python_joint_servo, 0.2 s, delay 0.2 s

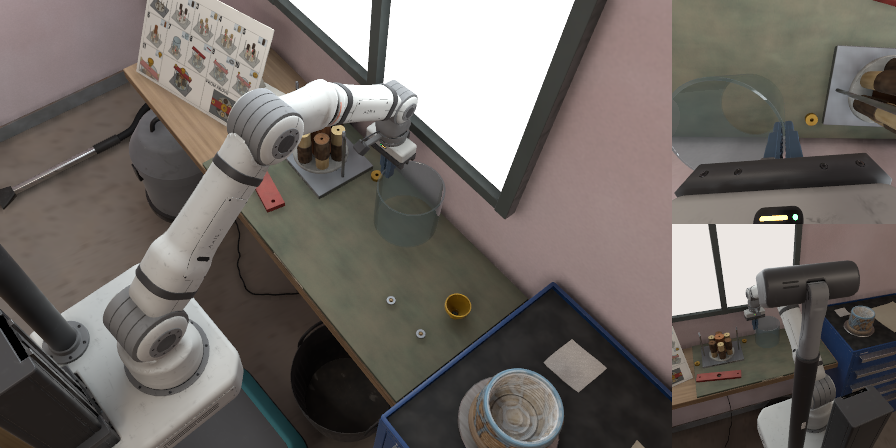R joints -3 44 81 0 56 1, 689 38 138, 0 0 -100, -3 100 0, 4. Torso joints 529. Base. Camera 8 -555 1285, 36 41 -84, 75 -66 0
arm.servo_j([-0.059, 0.767, 1.408, 0.003, 0.969, 0.023])
arm.gripper.move(0.004)
torso.move(0.529)
base.move(0.000, 0.000, 0.000)

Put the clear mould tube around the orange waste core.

arm.servo_j([-0.053, 0.682, 1.432, 0.003, 1.030, 0.004])
arm.gripper.move(0.000)
